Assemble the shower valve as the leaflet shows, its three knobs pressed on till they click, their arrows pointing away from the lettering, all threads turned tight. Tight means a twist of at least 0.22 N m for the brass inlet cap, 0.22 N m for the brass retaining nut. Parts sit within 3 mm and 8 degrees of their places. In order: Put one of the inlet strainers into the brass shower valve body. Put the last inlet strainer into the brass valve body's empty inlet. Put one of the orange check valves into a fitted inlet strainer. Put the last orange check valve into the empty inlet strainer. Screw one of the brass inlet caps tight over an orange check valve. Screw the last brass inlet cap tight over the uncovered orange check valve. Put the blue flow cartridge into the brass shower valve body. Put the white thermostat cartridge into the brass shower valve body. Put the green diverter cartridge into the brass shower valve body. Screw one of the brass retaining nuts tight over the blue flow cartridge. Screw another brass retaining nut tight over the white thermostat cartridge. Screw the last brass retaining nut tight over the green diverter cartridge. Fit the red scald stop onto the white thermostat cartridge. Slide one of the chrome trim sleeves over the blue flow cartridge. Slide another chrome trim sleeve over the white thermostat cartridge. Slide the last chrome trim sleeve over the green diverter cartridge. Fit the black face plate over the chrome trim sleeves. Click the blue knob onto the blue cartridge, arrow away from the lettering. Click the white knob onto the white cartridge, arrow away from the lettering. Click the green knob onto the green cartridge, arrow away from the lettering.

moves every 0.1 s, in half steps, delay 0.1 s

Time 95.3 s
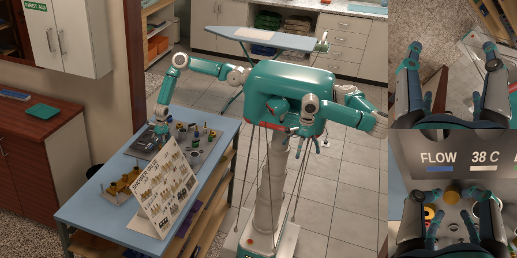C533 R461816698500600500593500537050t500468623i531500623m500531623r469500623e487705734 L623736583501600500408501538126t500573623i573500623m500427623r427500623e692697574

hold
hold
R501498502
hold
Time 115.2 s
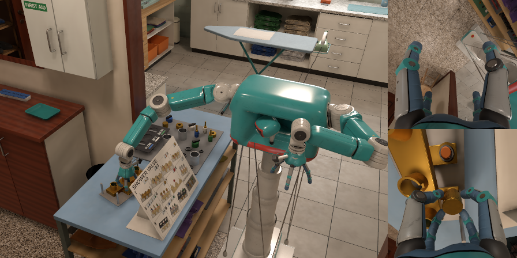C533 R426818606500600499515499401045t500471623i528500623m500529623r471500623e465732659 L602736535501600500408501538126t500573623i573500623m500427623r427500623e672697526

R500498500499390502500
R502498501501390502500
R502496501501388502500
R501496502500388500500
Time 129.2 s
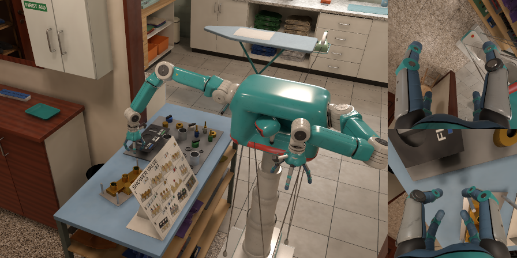C533 R427808671500600500528500404050t500468624i531500623m500531623r469500623e470699691 L602736535501600500408501538126t500573623i573500623m500427623r427500623e672697526

R502498515500478500500
R501498504500492500500
hold
hold
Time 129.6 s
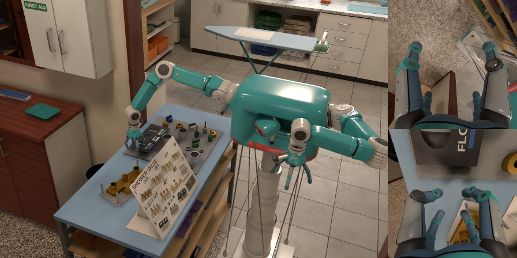C533 R427808674500600500542500409050t500468624i531500623m500531623r469500623e470698691 L602736535501600500408501538126t500573623i573500623m500427623r427500623e672697526

hold
hold
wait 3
B498500500
B491500500
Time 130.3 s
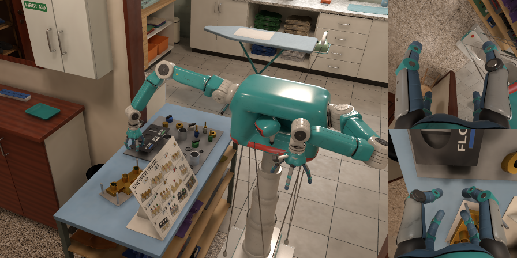C533 R427808674500600500542500409050t500468624i531500623m500531623r469500623e470698692 L602736535501600500408501538126t500573623i573500623m500427623r427500623e672697526

B481500500
B471500500
B462500500
B453500500
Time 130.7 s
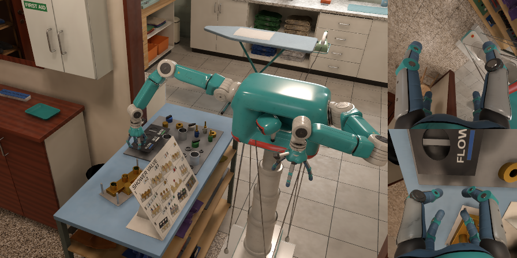C533 R431808683500600500542500409050t500468624i531500623m500531623r469500623e475698703 L606736544501600500408501538126t500573623i573500623m500427623r427500623e677697538

B446500500
B440500499
B435500499
B433500499
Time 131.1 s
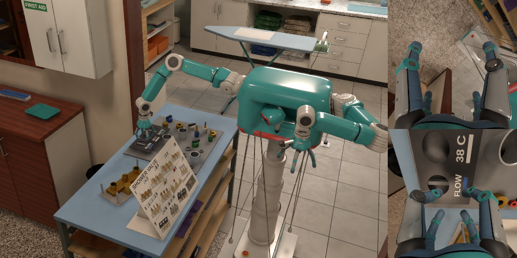C533 R440808705500600500542500409050t500468624i531500623m500531623r469500623e485698726 L616736566501600500408501538126t500573623i573500623m500427623r427500623e687697561

B432500499
B432500499
B435500499
B439500499
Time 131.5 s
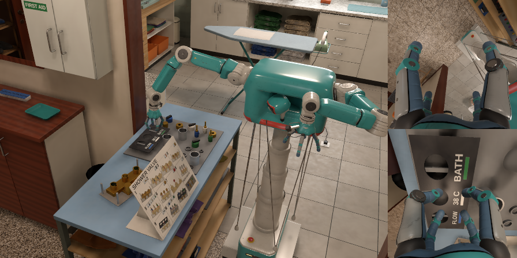C533 R450808729500600500542500409050t500468624i531500623m500531623r469500623e493698747 L626736590501600500408501538126t500573623i573500623m500427623r427500623e695697581

R501498498 B444500499
B451500499
B459500499
B468500499
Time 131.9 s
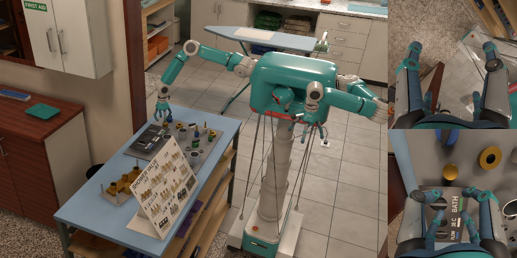C533 R460808752500600500542499409050t500468624i531500623m500531623r469500623e503698769 L635736613500600500408501538126t500573623i573500623m500427623r427500623e705697604

B478500499
B488500499
hold
hold
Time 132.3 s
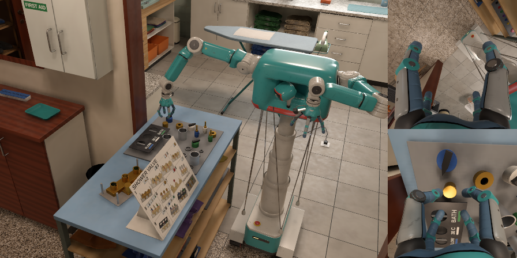C533 R464808761500600500542500409050t500468624i531500623m500531623r469500623e507698778 L639736622500600500408501538126t500573623i573500623m500427623r427500623e709697613

hold
hold
hold
hold
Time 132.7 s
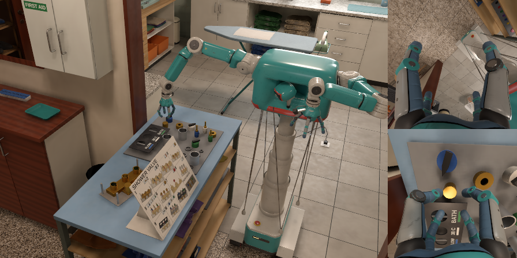C533 R464808762500600500542500409050t500468624i531500623m500531623r469500623e507698779 L639736622501600500408501539126t500573623i573500623m500427623r427500623e709697613

hold
hold
hold
R499500502
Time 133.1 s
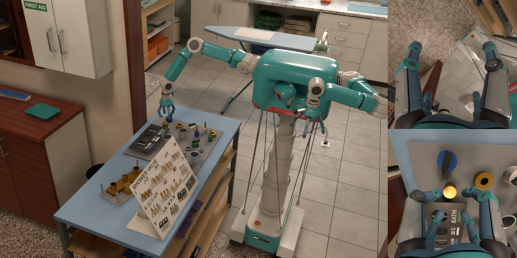C533 R464808761500600500541500409050t500468624i531500623m500531623r469500623e507698778 L639736622501600500408501539126t500573623i573500623m500427623r427500623e709697613

R496514501
R494528498
R496536499
R498534501
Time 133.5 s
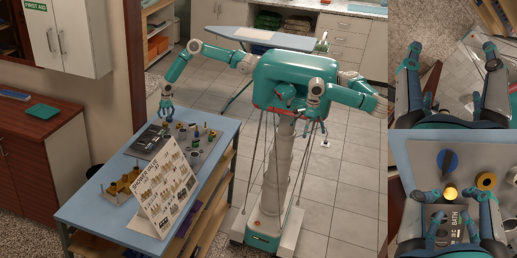C533 R463812761500600500542500409050t500468624i531500623m500531623r469500623e506705780 L639736622501600500408501539126t500573623i573500623m500427623r427500623e709697613

R499518502
hold
hold
hold
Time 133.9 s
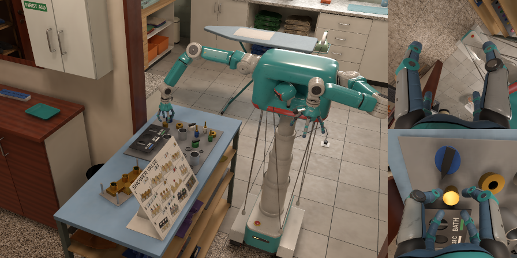C533 R463816761500600500542500409050t500468624i531500623m500531623r469500623e506707780 L639736622501600500408501539126t500573623i573500623m500427623r427500623e709697613

hold
R499498502
hold
hold
